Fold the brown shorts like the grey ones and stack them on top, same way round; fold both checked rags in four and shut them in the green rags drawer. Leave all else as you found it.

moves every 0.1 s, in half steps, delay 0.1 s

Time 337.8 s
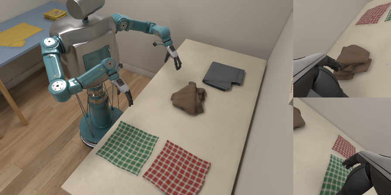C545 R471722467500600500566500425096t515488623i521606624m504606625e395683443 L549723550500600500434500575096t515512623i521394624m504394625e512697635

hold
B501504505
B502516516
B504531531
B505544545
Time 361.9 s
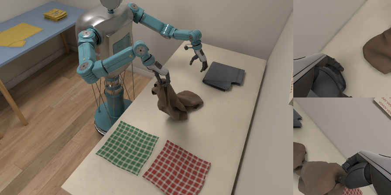C545 R521686458500600500593500464000t516553621i521570624m504566624e432666457 L593730547485598512422481559069t515496624i521412626m504411625e545697616

L482530463494502493500t500498500i500501500m500501500
L482530463494504493500t500497500i500502500m500502500
L484532464494504493500t500488499i500509499m500506499
L484532464494502495500t500499500i500502500m500502500
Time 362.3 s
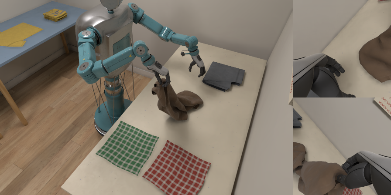C545 R521686458500600500593500464000t516553621i521570624m504566624e432666457 L590736540489599509422486562061t515490624i521415626m504414625e543700613

L483532466494502495500m500501500
L481530465494502493500
L483532466494504493500
L483534466494504493500
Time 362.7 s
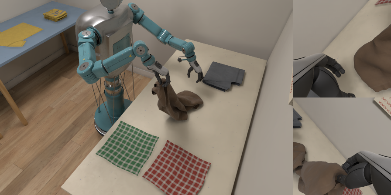C545 R521686458500600500593500464000t516553621i521570624m504566624e432666457 L586743531494600504423493564056t515488624i521418626m504417625e538705609

L485534466494502493500
L487536472494502493500
L489538477496502494500
L491542482
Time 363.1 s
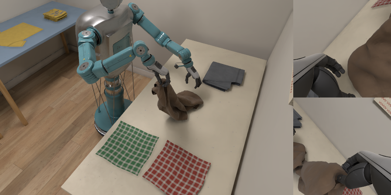C545 R521686458500600500593500464000t516553621i521570624m504566624e432666457 L584750525499600501424498565057t515489624i521417626m504417625e536707607

L493544486
L493538490
L497528497
L498514499
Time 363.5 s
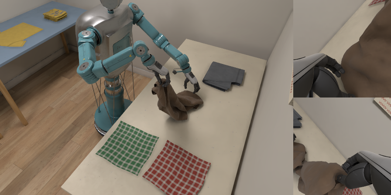C545 R521686458500600500593500464000t516553621i521570624m504566624e432666457 L582759522500600500424500565057t515489624i521417626m504417625e533709604

L500504500
hold
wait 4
L501500498
hold
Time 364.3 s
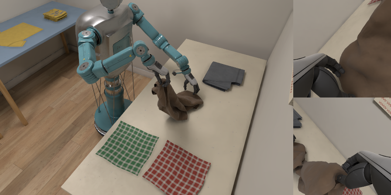C545 R521686458500600500593500464000t516553621i521570624m504566624e431666457 L582760522500600500424500566057t515489624i521417626m504417625e532709603

L498498499
hold
hold
L500506500
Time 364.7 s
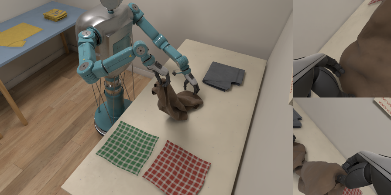C545 R521686458500600500593500464000t516553621i521570624m504566624e431666457 L582760522500600500424500566057t515489624i521417626m504417625e532709603

L500510500
L500514500
L500518500
L500520500
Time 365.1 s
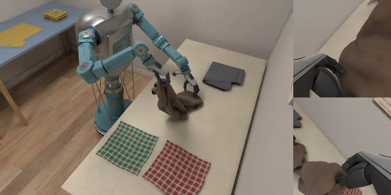C545 R521686458500600500593500464000t516553621i521570624m504566624e432666457 L582762522500600500424500566057t515489624i521417626m504417625e531710603

L500520500
L499516502
L500512500
hold
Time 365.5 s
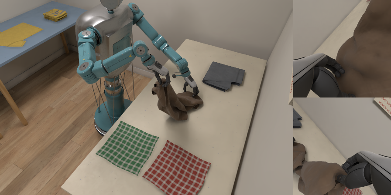C545 R521686458500600500593500464000t516553621i521570624m504566624e432666457 L582766522500600500424500566057t515489624i521417626m504417625e531710602

hold
hold
Lt500495500i500505500m500505500
hold
Li500505500
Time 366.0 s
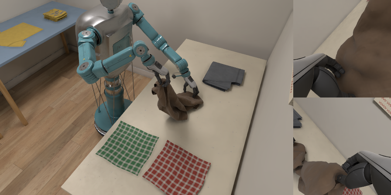C545 R521686458500600500593500464000t516553621i521570624m504566624e432666457 L582767521500600500424500566051t515486624i521421626m504420625e531710602

Lt500496500i500505500m500504500
Lt500496500i500506500m500504501
Lt500496500m500504501
Lt500496500i500506500m500505500
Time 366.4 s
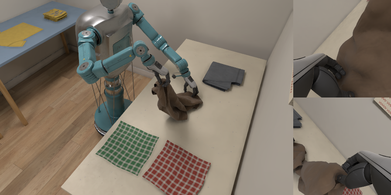C545 R521686458500600500593500464000t516553621i521570624m504566624e432666457 L582766521500600500424500566042t516482625i521426626m504425625e531710602

Lt500496500i500506500m500505500
Lt500496500i500506500m500505500
Lt499495500i500507500m500505500
Lt499495500i500507500m500505500
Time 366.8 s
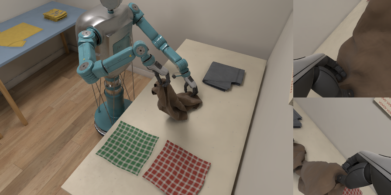C545 R521686458500600500593500464000t516553621i521570624m504566624e432666457 L582766521500600500424500566033t516479625i521431626m504430625e531710602

Lt500495500i500507500m500505500
Lt500494500i500508499m500505500
Lt500494500i500508499m500505500
Lt500494499i500508499m500505500
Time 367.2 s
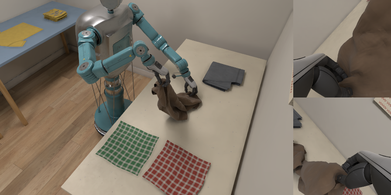C545 R521686458500600500593500464000t516553621i521570624m504566624e432666457 L582766521500600500424500565020t515473625i521440626m504436625e531710602

Lt500494499m500505500
Lt500494499i500507499m500505500
Lt500495500i500506500m500505500
Lt500495500i500506500m500505500
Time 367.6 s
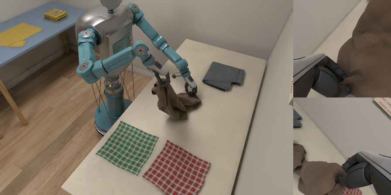C545 R521686458500600500593500464000t516553621i521570624m504566624e431666457 L582766521500600500424500565011t515469624i521445626m504441625e531710602

Lt500495500i500507499m500505500
Lt500493500i500507498m500505500
Lt500493499m500506499
Lt500497499m500506499
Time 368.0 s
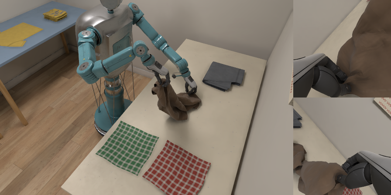C545 R521686458500600500593500464000t516553621i521570624m504566624e431666457 L582766521500600500424500566003t515466626i522450626m504447626e531710602

Lm500506500
Lt501495498i499502499m500502499
Lt502483495i498509496m500503497
Lt503472490i497516493m500506495
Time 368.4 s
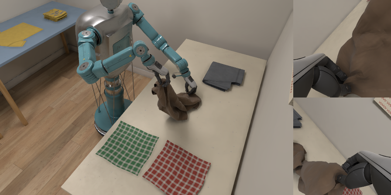C545 R521686458500600500593500464000t516553621i521570624m504566624e432666457 L582766521500600500424500566001t515466625i521451625m504449625e531710602

Lt504465484i497521489m501510494
hold
Lt504467485i496520490
hold
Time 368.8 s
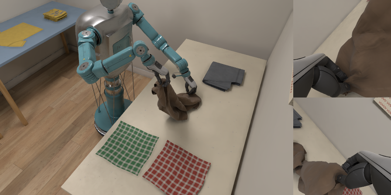C545 R521686458500600500593500464000t516553621i521570624m504566624e431666457 L582766521500600500424500566000t515463624i522451625m506450624e531710602

hold
hold
hold
Li497520490
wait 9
L499496502
L499484502
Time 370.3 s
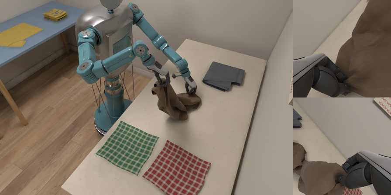C545 R521686458500600500593500464000t516553621i521570624m504566624e431666457 L582766521500600500424500566000t513464625i521453625m506450625e531710602

L500470500
L500456500
L502454505e518492517
Re498494499 L503456512e519492520
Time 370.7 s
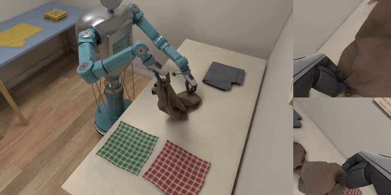C545 R521686458500600500593500464000t516553621i521570624m504566624e432666457 L582759522500600500424500565000t513463625i521453624m506450625e533709604

L503460517500498500500
L503460521
L504462524499498502500
L504460524499498502500
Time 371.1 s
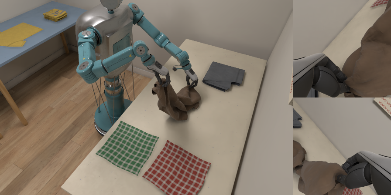C545 R521686458500600500593500464000t516553621i521570624m504566624e431665457 L583751526500600500424500565000t513463625i521453624m506450625e536709609

L504460524500498500500
L503460523500498500500
L503462523500496500500
L503462523
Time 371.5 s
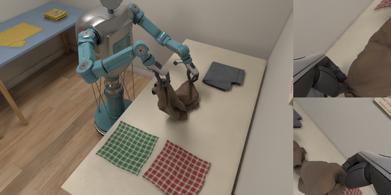C545 R521686458500600500593500464000t516553621i521570624m504566624e431665457 L583742531500600499423500563000t513463625i521453624m506450625e538708614

L504460524502498501500
L504460524502498501500
L504462524500498500500
L503462521500498500500
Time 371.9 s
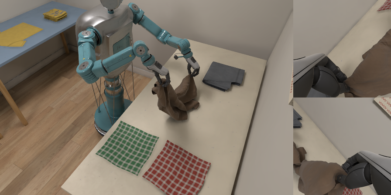C545 R521686458500600500593500464000t516553621i521570624m504566624e431665457 L584734536500600500421500562000t513463625i521453624m506450625e540706617

L504460524
L504460524500498500500
L503460523500496500500
L504460524
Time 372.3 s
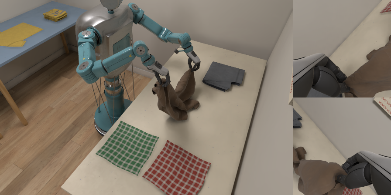C545 R521686458500600500593500464000t516553621i521570624m504566624e431665457 L585726541500600500421500561000t513463625i521453624m506450625e543704620

L504462524
L503464521502498501500
L503468517
L501476512500498500500
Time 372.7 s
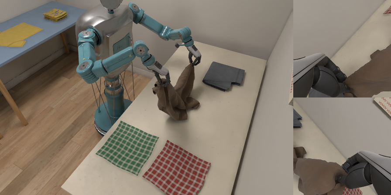C545 R521686458500600500593500464000t516553621i521570624m504566624e431665457 L586718546500600500419500559000t513463625i521453624m506450625e545701622

L500488509
hold
hold
hold
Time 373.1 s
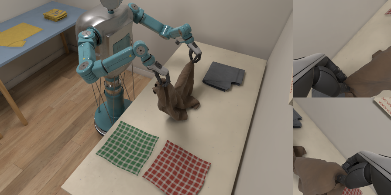C545 R521686458500600500593500464000t516553621i521570624m504566624e431665457 L586715547500600500419500559000t513463625i521453624m506450625e545701623

hold
hold
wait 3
R501494498 L500488500e505490503
R503488497499502497500 L501476503498498499500
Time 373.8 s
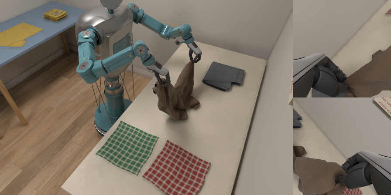C545 R521686458500600500593500464000t516553621i521570624m504566624e431665457 L586715547500600500419500559000t513463625i521453624m506449625e545701623

R504482495497504497500 L503460503497498497500
R505478494498504495500 L502452505497498497500
R506476492498506495500 L502444505498498495500
R508476493498506495500 L502444505498498495500
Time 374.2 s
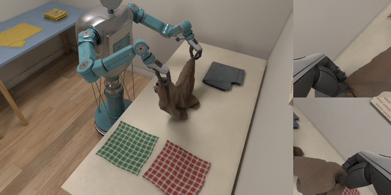C545 R522683457502600499593498462000t516553621i521570625m504566624e432664457 L586708548502600498418502558000t513463625i521453624m506450625e547697623

R507474494498506495500 L502444505497498497500
R505474494498506495500 L502446505497496497500
R506476492498504495500 L502444505497496497500
R508476493497504497500 L502446505497498497500
